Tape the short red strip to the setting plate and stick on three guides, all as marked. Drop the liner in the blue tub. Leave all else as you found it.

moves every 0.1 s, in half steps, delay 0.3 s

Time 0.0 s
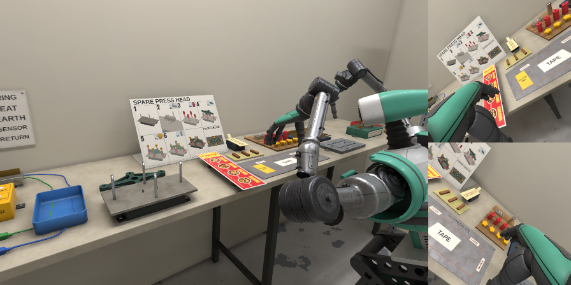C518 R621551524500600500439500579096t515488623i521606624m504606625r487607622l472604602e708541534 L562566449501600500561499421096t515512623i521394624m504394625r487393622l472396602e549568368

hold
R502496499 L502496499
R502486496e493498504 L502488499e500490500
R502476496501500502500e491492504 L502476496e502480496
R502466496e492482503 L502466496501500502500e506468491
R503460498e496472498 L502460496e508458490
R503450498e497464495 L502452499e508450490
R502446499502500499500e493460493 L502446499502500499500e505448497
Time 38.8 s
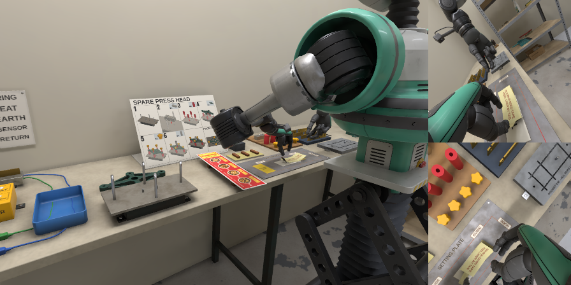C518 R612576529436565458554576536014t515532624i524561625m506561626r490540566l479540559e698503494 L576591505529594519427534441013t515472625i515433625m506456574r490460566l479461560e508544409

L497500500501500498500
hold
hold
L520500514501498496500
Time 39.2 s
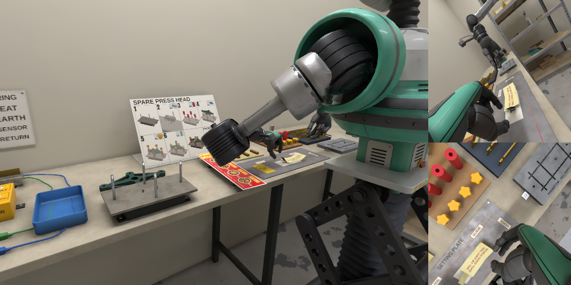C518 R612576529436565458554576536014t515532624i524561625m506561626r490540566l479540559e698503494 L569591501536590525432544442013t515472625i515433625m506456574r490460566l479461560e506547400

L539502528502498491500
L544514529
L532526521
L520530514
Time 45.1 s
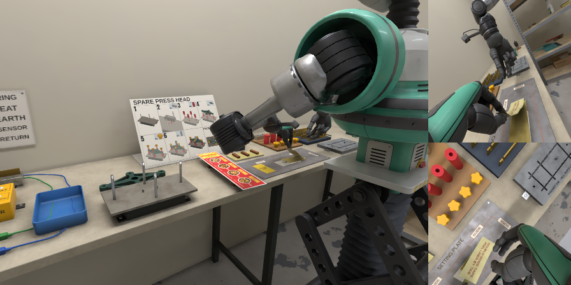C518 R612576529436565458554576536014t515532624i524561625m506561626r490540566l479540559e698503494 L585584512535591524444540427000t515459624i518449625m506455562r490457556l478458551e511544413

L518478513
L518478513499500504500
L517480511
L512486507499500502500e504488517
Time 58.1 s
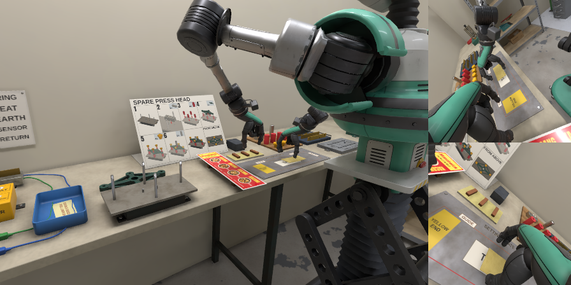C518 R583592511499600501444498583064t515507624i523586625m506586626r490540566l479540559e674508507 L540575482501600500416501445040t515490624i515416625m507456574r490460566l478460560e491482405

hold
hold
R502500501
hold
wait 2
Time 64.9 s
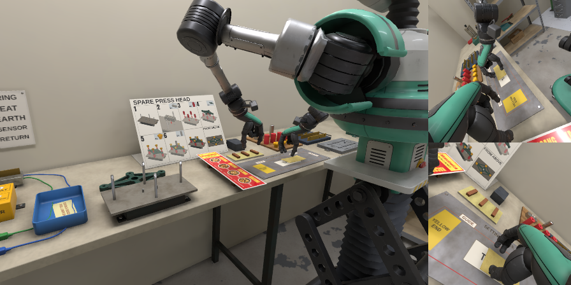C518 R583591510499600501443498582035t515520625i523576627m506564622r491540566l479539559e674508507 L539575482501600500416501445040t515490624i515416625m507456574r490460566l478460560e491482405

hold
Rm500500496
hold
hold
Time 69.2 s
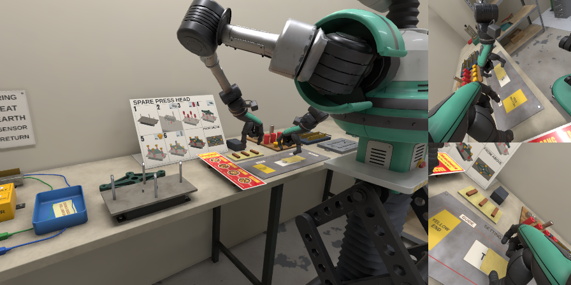C518 R583591510499600501444498583037t515511613i515583614m506543575r491540566l479539559e674508507 L539575482501600500416501445040t515490624i515416625m507456574r490460566l478460560e491482405

R500532500
R501524498
R501514498 L500498500
hold
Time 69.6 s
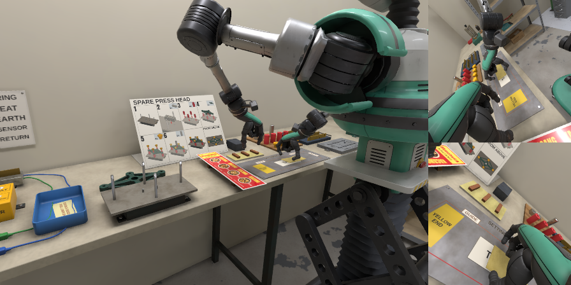C518 R583600510499600501444498583037t515511613i515583614m506543575r491540566l479539559e670511508 L539575482501600500416501445040t515490624i515416625m507456574r490460566l478460560e491482405

hold
hold
R499502502
R499504502
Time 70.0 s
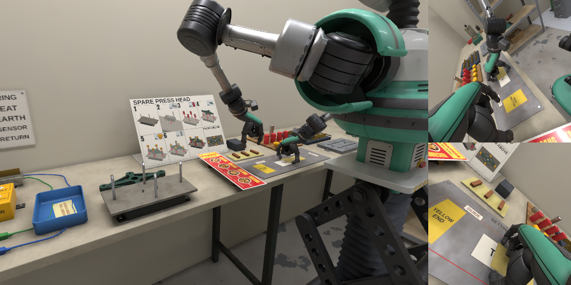C518 R583602510499600501444498583037t515511613i515583614m506543575r491540566l479539559e670512508 L539575482501600500416501445040t515490624i515416625m507456574r490460566l478460560e491482405

R499504502
R500504500
hold
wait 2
Rt501505494i501495493
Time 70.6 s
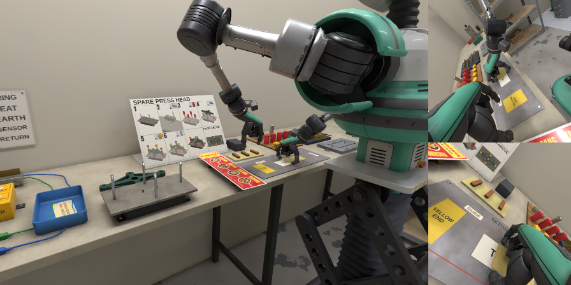C518 R582603510499600501444498583037t515511613i515583614m506543575r491540566l479539559e670513508 L539575482501600500416501445040t515490624i515416625m507456574r490460566l478460560e491482405

R500502503498500499500
R499502502i501495495
R500502500t500504498i500496499
Rt500499500i500495500
R500502500t500501500i500499500
Rt500503500i500497499m500500498r499500499l500500499
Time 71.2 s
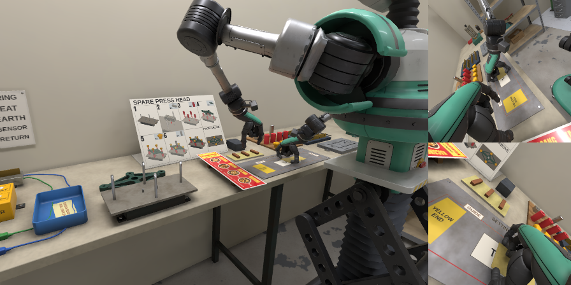C518 R582604510500600500444500583030t516516607i516578608m506543575r491540566l479539559e669513508 L539575482501600500416501445040t515490624i515416625m507456574r490460566l478460560e491482405

R501504498t501505499i501496498m500500497r500500497l500500497
Rm500500497
Rm500500497r500500497
Rm500500497r500500497l501501497
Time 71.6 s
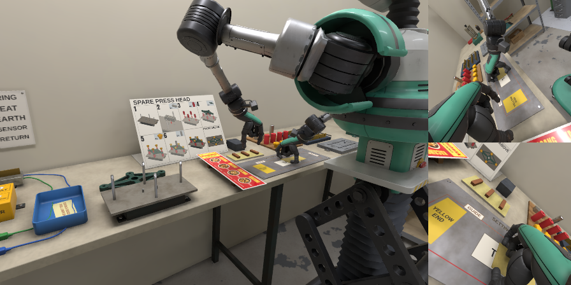C518 R582604510500600501444499583029t516516607i516577608m506543574r490540565l479539559e669513508 L539575482501600500416501445040t515490624i515416625m507456574r490460566l478460560e491482405

hold
Rt500503500m500500497r500500497
R500500500497500503500m500500497r500501498l500501498
R502496501493500512500
R503494503486500520500m500500497r499501498
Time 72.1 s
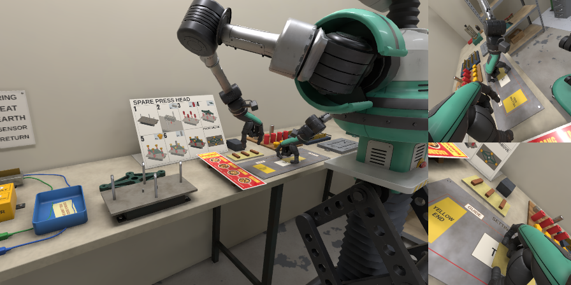C518 R583604510500600500444499583028t516517607i516578608m506543569r491540561l479540555e669513508 L539575482501600500416501445040t515490624i515416625m507456574r490460566l478460560e491482405

R503490503485500524500
R503488503484500526500e544492485
R506486502481500529500t500505498i500495499m500501499r500501499l500501499e544492482
R505484504481500529500t500505498e544490482
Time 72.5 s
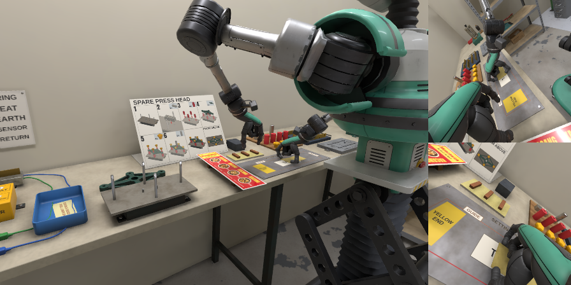C518 R582603510489599493444500583028t516517608i517576607m506544565r490541558l479541553e675513506 L539575482501600500416501445040t515490624i515416625m507456574r490460566l478460560e491482405

R506484505483500527500i500498500r500502499
R505488504486500520500t500505498i500498500
Rt501505498
R499496502497500503500t501505498i500498500
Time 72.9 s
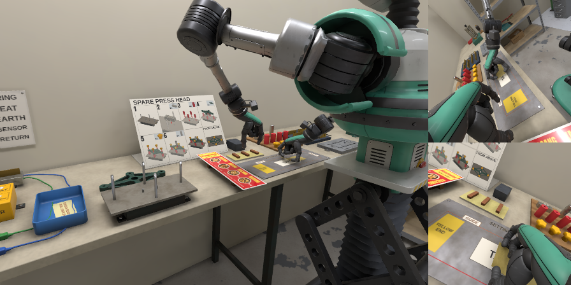C518 R583601510471594481444500583024t516518607i517572606m506544564r490542557l478542552e684512502 L539575482501600500416501445040t515490624i515416625m507456574r490460566l478460560e491482405

hold
R497498503t501506498i500498500 L500500500
R497496503499500502500
R499494504494500510500i500498500
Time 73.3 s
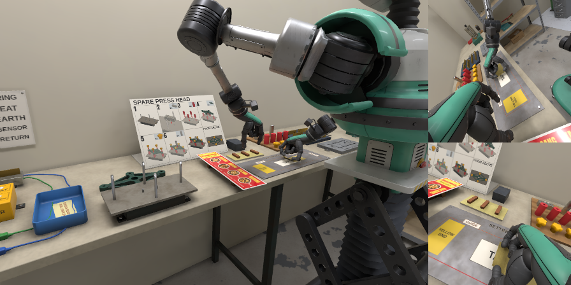C518 R583600510466591477444500583022t516520607i517570606m506544564r490543557l478542552e686512501 L539575482501600500416501445040t515490624i515416625m507456574r490460566l478460560e491482405

R501490508489500519500
R502488510485500524500
R504486511485500524500
R505486509484500523500
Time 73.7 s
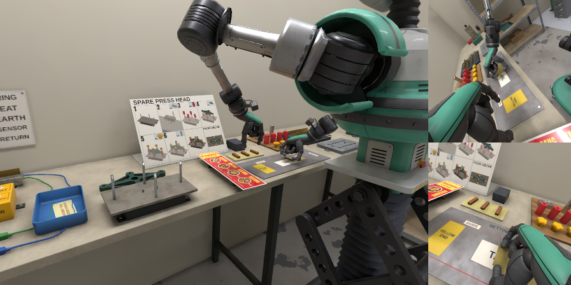C518 R584599510460588474444500583020t515521607i517568606m506544564r490543557l478542552e688512500 L540575482501600500416501445040t515490624i515416625m507456574r490460566l478460560e491482405

R505486509485502521500
R502486510487502518500
R502486510491500514500
R499488507495500509500t502505498
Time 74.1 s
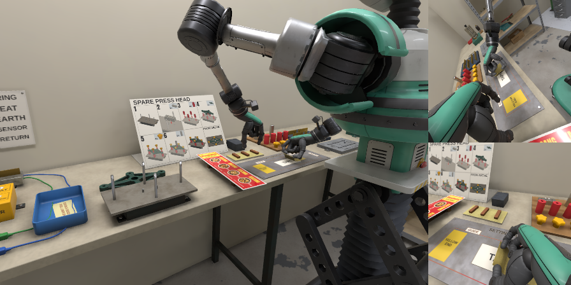C518 R584597511449579466444500583020t515521607i517567606m506544564r490543557l478542552e692513497 L540575482501600500416501445040t515490624i515416625m507456574r490460566l478460560e491482405

R496490505
R493492502
R492490504
hold
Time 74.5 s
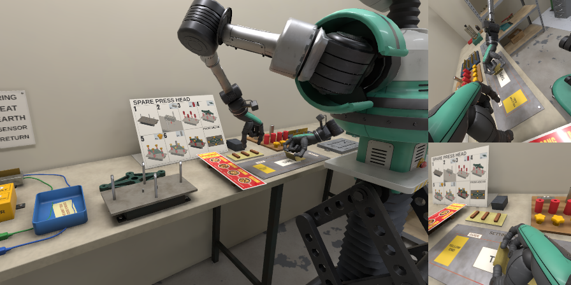C518 R585595511442572462444500583019t514521607i517567606m506544564r490543557l478542552e695515494 L540575482501600500416501445040t515490624i515416625m507456574r490460566l478460560e491482405

hold
hold
hold
hold
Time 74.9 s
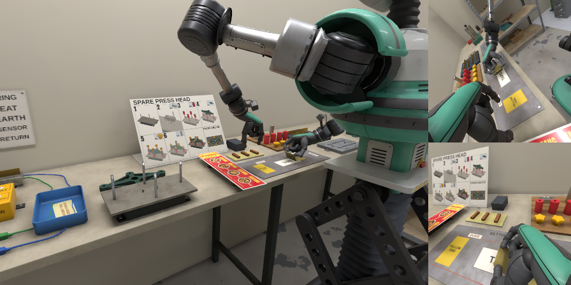C518 R585595511442572462444500583019t513522608i517567606m506544564r490543557l478542552e696515494 L540575482501600500416501445040t515490624i515416625m507456574r490460566l478460560e491482405

hold
hold
hold
hold
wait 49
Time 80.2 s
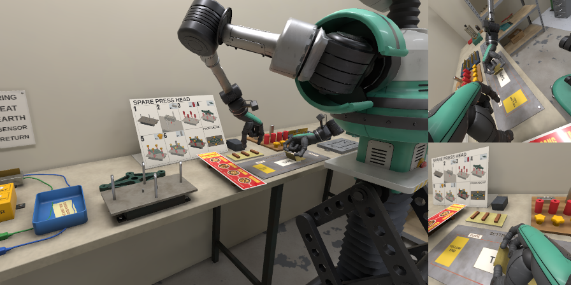C518 R585595511442572462444500583019t513522608i517567606m506544564r490543557l478542552e696515494 L540575482501600500416501445040t515490624i515416625m507456574r490460566l478460560e491482405

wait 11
R490492502503500497500
R489490501504500493500
R489488501505500491500
R489488501506500492500
R489488501505500494500t505506497i500498500
R490488499504500495500
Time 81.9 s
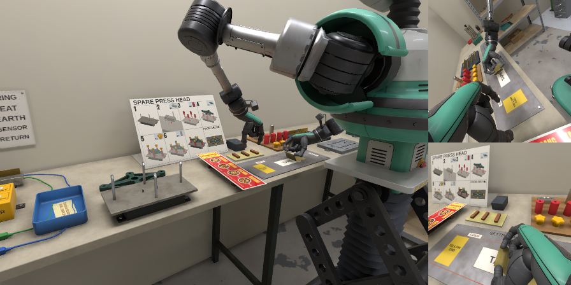C518 R585594511445575463444500583019t512522608i517567606m506544564r490543557l478542552e695513495 L540575482501600500416501445040t515490624i515416625m507456574r490460566l478460560e491482405

R490488499t505507497
R492490501501500498500i500499500
Ri500499500
Rt505507497
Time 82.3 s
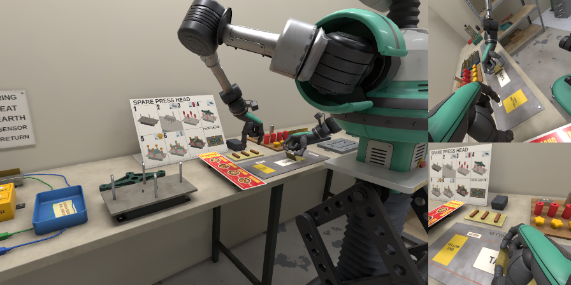C518 R585594511447577465444499583018t512522608i518566606m506544564r490543557l478542552e694512496 L540575482501600500416501445040t515490624i515416625m507456574r490460566l478460560e491482405

Rt502503499i500499500
Rt501498501i500501502m500499506r500498505l501498504
Rt500502501i500497502m500499510r500498509l501497508
Rt500503501r500498508
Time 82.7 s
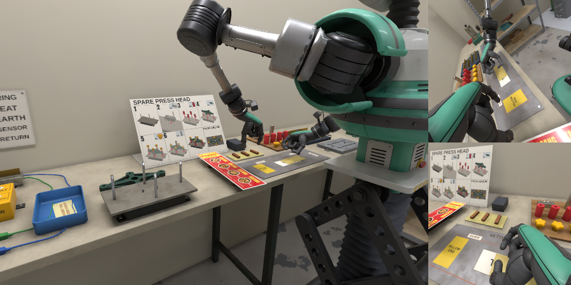C518 R584593511447578465444499583010t517529605i518565606m506544564r490543557l478542552e694511496 L539575482501600500416501445040t515490624i515416625m507456574r490460566l478460560e491482405

R500498500i500495500
Rt500504500i500495500
R500500500t500503500i501495500
Ri501495500
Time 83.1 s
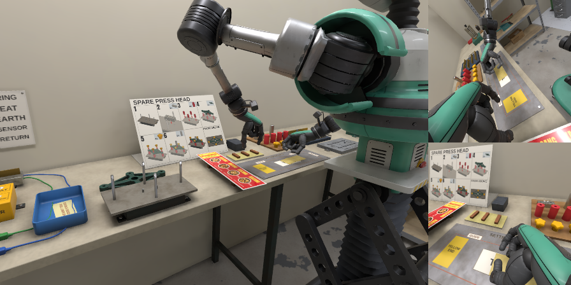C518 R584593511447578465444499583006t517531606i518562608m506543574r490540566l479539560e694511496 L539575482501600500416501445040t515490624i515416625m507456574r490460566l478460560e491482405

Rt500502500i501495500
Rt500502500i500495500
Rt500503500i500495500
Rt500501500i500498500
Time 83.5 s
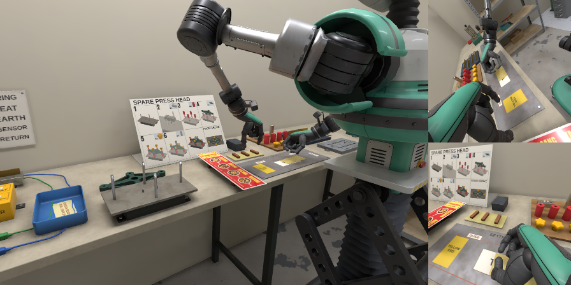C518 R584593511447578465444499583000t517534607i519556608m506543574r490540566l479539560e694511496 L539575482501600500416501445040t515490624i515416625m507456574r490460566l478460560e491482405

R498498499506500492500t500494500i499510499
R497496497514500480500t500489500i498516499
R497492497519500471500t499484500i498519499
R497494497521500468500t498483503i497519502
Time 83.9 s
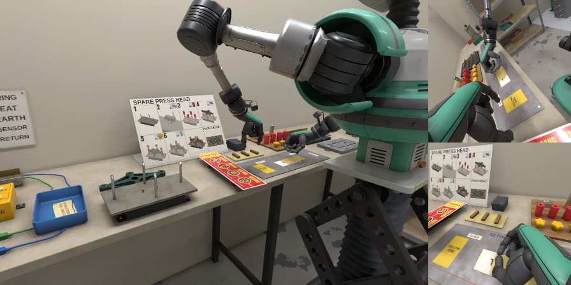C518 R584593511449579466444499583000t517535607i519554608m506543574r490540566l479539560e693511496 L539575482501600500416501445040t515490624i515416625m507456574r490460566l478460560e491482405

R497496497523500467500t498487506i498514505
R497496497523500467500t498490505i498510506e464486524
R497494497523500467500t499495503
R497496497524500468500t500497502i500502502
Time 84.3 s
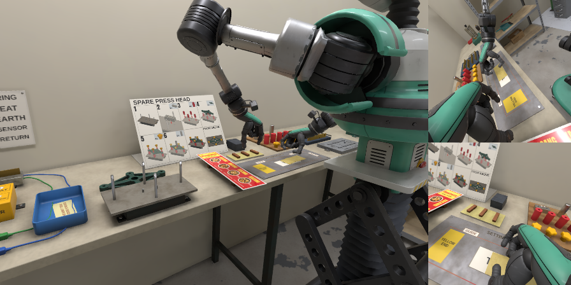C518 R584592511466592479444499583029t516517609i516578610m506543574r490540566l479539560e689507500 L539575482501600500416501445040t515490624i515416625m507456574r490460566l478460560e491482405

R495496496524500468500t499499501
R495496496521500468500t500499501
R497496497516500474500
R498498499
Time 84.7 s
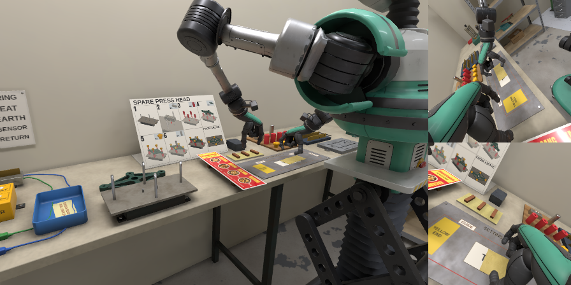C518 R585592511485599492444498583037t515511613i515583614m506543574r490540566l479539560e683506504 L539575482501600500416501445040t515490624i515416625m507456574r490460566l478460560e491482405

hold
hold
R500502500e496496502
R498518499e489502504
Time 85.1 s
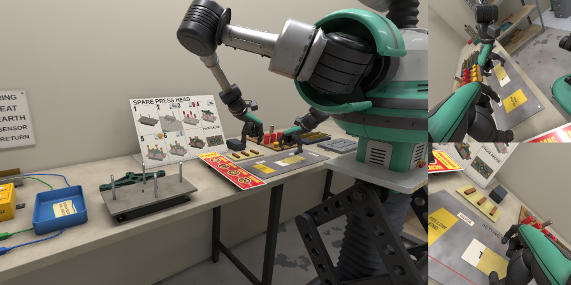C518 R584592511499600501444498583037t515511613i515583614m506543574r490540566l479539560e674505507 L539575482501600500416501445040t515490624i515416625m507456574r490460566l478460560e491482405

R498534499
R500544497
R498540499502500501500
R498532499
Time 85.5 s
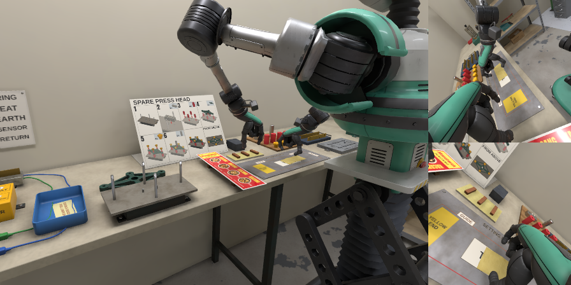C518 R584594511499600501444498583037t515511613i515583614m506543574r490540566l479539560e673505508 L539575482501600500416501445040t515490624i515416625m507456574r490460566l478460560e491481405

R498524499
R500514500
R500510500
hold
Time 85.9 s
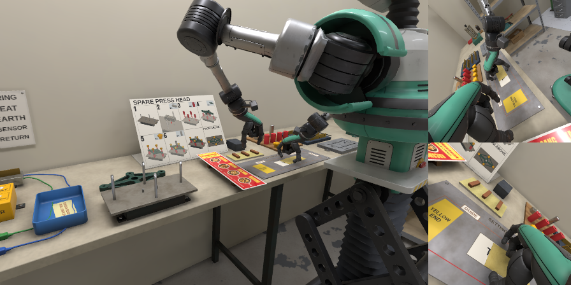C518 R584602511498600502444498583037t515511613i515583614m506543574r490540566l479539560e671509508 L539575482501600500416501445040t515490624i515416625m507456574r490460566l478460560e491482405

hold
hold
R502502501498500499500t501503496i500497496
Rt502506494i501495493
R499502502498500499500
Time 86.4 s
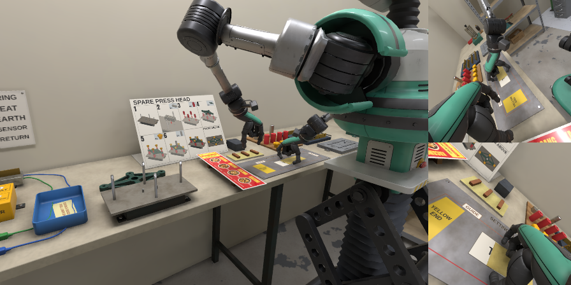C518 R584603511499600502444498583037t515511613i515583614m506543574r490540566l479539560e670511508 L539575482501600500416501445040t515490624i515416625m507456574r490460566l478460560e491482405

R500502500t501504497i501496497
R500502500t500504499i500496500
Rt500505499i500495500
Rt500505499i500495500
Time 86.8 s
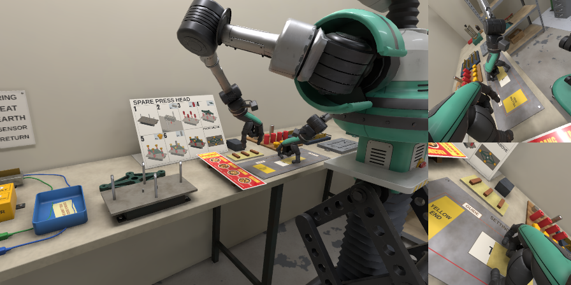C518 R584603511499600501444499583030t516515608i516578608m506543574r490540566l479539560e669510508 L539575482501600500416501445040t515490624i515416625m507456574r490460566l478460560e491482405

R500500500i501495500
Rt501502500i501495500
Rt501502500i501495500
Ri500495500
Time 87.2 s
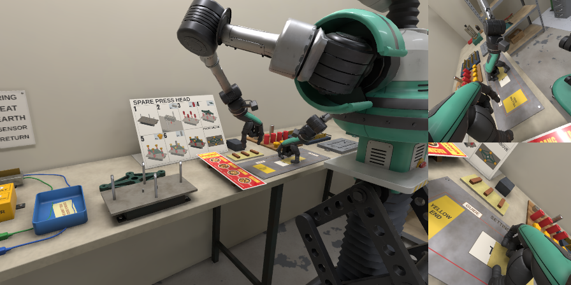C518 R584604511500600501444499583022t516521606i517572608m506543574r490540566l479539560e669511508 L539575482501600500416501445040t515490624i515416625m507456574r490460566l478460560e491482405

Rt500503500i500495500
Rt500503500i500495500
Rt500504500i500495500
Rt501504500i501495500
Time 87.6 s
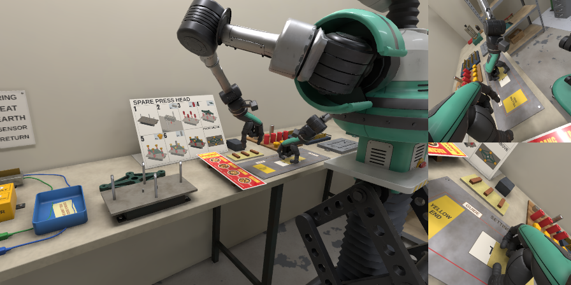C518 R584604511500600501444499583016t517523606i517566608m506543574r490540566l479539560e669511508 L539575482501600500416501445040t515490624i515416625m507456574r490460566l478460560e491482405

Rt501504500i501495500
Rt501504500i501495500
Rt500504500i500495500
Rt499504500i500495500
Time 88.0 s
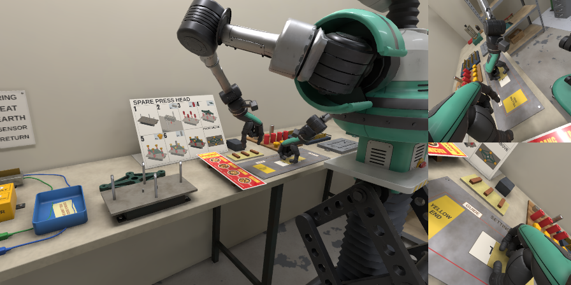C518 R584604511500600501444499583010t517527606i518562608m506543574r490540566l479539560e669511508 L539575482501600500416501445040t515490624i515416625m507456574r490460566l478460560e491482405

Rt499504500i500495500
Rt500504500i501495500
Rt500504500
Rt500498500i499508500
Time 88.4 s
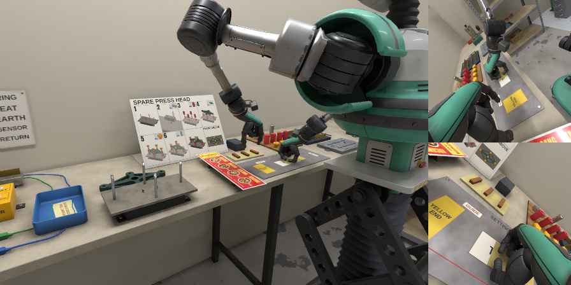C518 R584604511500600501444499583002t517533606i519555608m506543574r490540566l479539560e669511508 L539575482501600500416501445040t515490624i515416625m507456574r490460566l478460560e491482405

R500498500t500492501i498515499
R500494500t499487500i497519499
R500492500t497483501i497519500
R501494498t498486503i497515503
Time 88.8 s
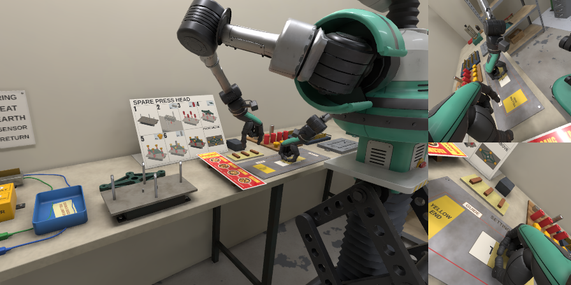C518 R584604511500600501444499583000t517536607i519553608m506543574r490540566l479539560e669511508 L539575482501600500416501445040t515490624i515416625m507456574r490460566l478460560e491482405

Rt499489503
R500498500i499504502
Rt500498500
hold
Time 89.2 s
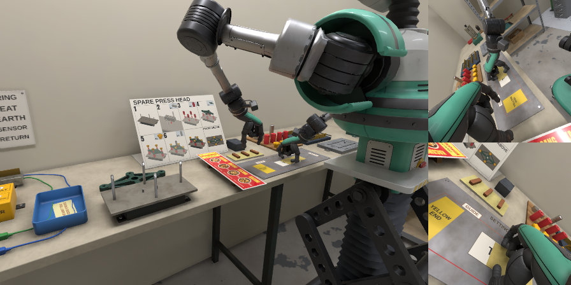C518 R584603511500600501444499583026t515519608i516576609m506543574r490540566l479539560e670510508 L539575482501600500416501445040t515490624i515416625m507456574r490460566l478460560e491482405

hold
R501504498
R501506498
R501508498e493498502
R500506500
